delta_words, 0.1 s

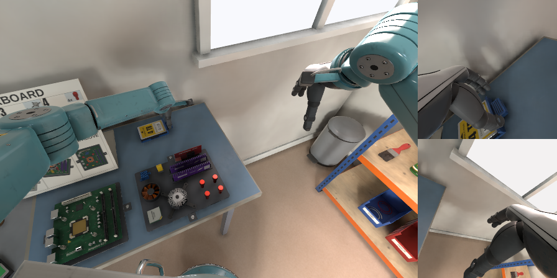R 222 307 340, 0 100 0, 10 0 100, 96, tips 15 -12 123, 21 106 124, 4 106 125. L -169 544 532, 0 100 0, 43 0 -90, 60, tips 15 -9 125, 21 -84 125, 4 -85 125. Base. Head 6 52. Camera 578, 0 78 62, 100 0 0

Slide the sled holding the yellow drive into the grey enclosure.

R right 0 L left 1 down 12 close 9t500495500i500505500m500505500 B500500500
